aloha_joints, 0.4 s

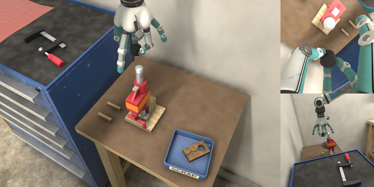R joints -4 36 77 0 67 -89, 687 46 1050, 1 0 -100, -5 100 0, 26, tips 0 -19 145, 89 -29 145, 14 18 146, -13 17 146, -89 -29 145. Torso joints 693. Base. Camera 338 -395 1504, 40 51 -76, 74 -67 -5
[-0.071, 0.620, 1.350, 0.000, 1.163, -1.554, 0.16, 0.000, -0.019, 0.145, 0.089, -0.029, 0.145, 0.014, 0.018, 0.146, -0.013, 0.017, 0.146, -0.089, -0.029, 0.145, 0.693, 0.000, 0.000, 0.000]

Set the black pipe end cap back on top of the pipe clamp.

[-0.014, 0.523, 1.433, 0.002, 1.179, -2.395, 0.07, 0.000, 0.007, 0.128, 0.090, -0.029, 0.145, -0.002, -0.002, 0.131, 0.002, -0.003, 0.131, -0.090, -0.029, 0.145, 0.693, 0.000, 0.000, 0.000]
